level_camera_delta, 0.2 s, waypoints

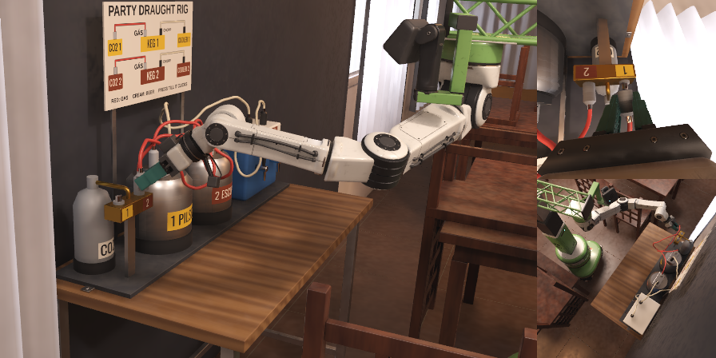R -247 429 1339, -78 62 9, -11 1 -99, 24. Camera 696, 2 29 96, 100 -6 0

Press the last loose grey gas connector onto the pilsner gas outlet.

R460506508500500510476
